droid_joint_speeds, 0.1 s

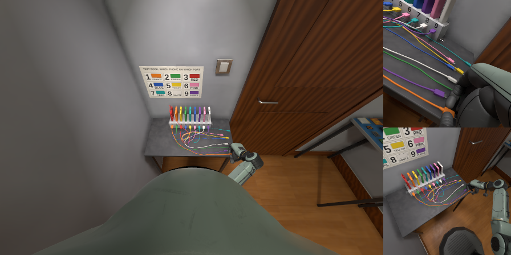R joints 50 6 92 35 -78 -50, 481 -268 777, 3 14 -99, 100 2 3, 0, tips 22 41 128, 24 69 131, 8 53 90, -13 48 80. Torso joints 674. Base. Camera 101 2 1644, 58 1 -82, 2 -100 0

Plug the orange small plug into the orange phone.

[0.00, -0.01, 0.01, 0.00, 0.00, 0.00, 1.00, 0.001, 0.009, -0.012, 0.001, -0.010, -0.004, 0.000, -0.006, -0.020, 0.000, 0.002, -0.023, 0.000, 0.000, 0.000, 0.00]
